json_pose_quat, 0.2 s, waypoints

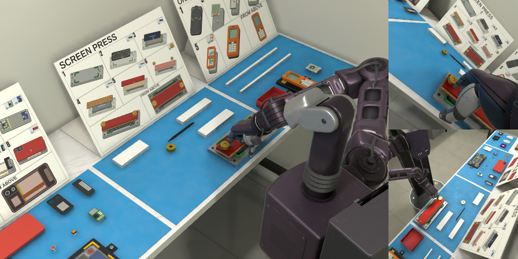R 438 -153 54, 0 0 -100, 98 21 0, 36, tips 12 6 104, 10 73 105, 5 36 62, -8 34 56, -17 33 50. Base. Camera -381 608 1105, 61 -44 -66, -59 -81 0
{"arm": {"position": [0.438, -0.153, 0.054], "rotation": [0.001, 0.628, 0.778, 0.000], "gripper": 0.036, "thumb": [0.012, 0.006, 0.104], "index": [0.010, 0.073, 0.105], "middle": [0.005, 0.036, 0.062], "ring": [-0.008, 0.034, 0.056], "little": [-0.017, 0.033, 0.050]}, "base": [0.000, 0.000, 0.000]}

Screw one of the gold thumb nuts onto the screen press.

{"arm": {"position": [0.438, -0.128, 0.054], "rotation": [-0.001, 0.623, 0.782, -0.001], "gripper": 0.035, "thumb": [0.012, 0.007, 0.104], "index": [0.011, 0.071, 0.105], "ring": [-0.009, 0.034, 0.056], "little": [-0.018, 0.032, 0.049]}, "base": [0.000, 0.000, 0.001]}
